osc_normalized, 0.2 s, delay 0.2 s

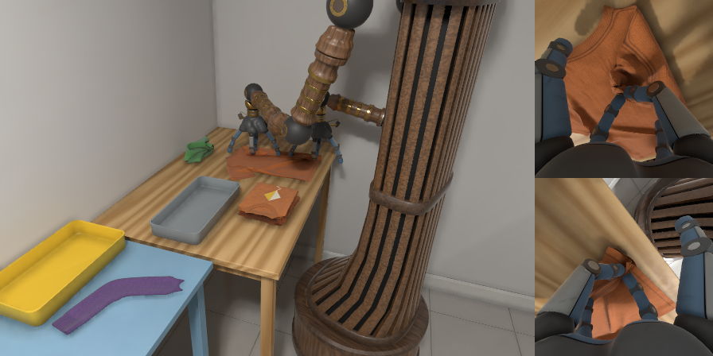R 368 -119 830, 0 0 -100, -38 92 0, 1, tips 0 -11 175, 116 0 177, 0 9 173, -115 0 177. L 617 30 833, 0 -1 -100, 52 -85 0, 0, tips 0 11 175, 116 0 177, 0 -9 173, -116 1 176. Base. Camera -482 1291 1580, 55 -69 -47, -77 -63 2

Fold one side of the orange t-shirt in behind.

[0.000, 0.002, -0.003, 0.000, 0.000, 0.000, 0.97, 0.000, -0.050, 0.025, 0.109, 0.000, -0.057, 0.000, 0.063, 0.033, -0.102, 0.000, -0.057, 0.000, 0.000, 0.000, 0.000, 0.000, 0.000, 0.98, 0.000, 0.049, 0.024, 0.113, -0.001, -0.062, 0.004, -0.068, 0.038, -0.096, -0.006, -0.051, 0.000, 0.000, 0.000]
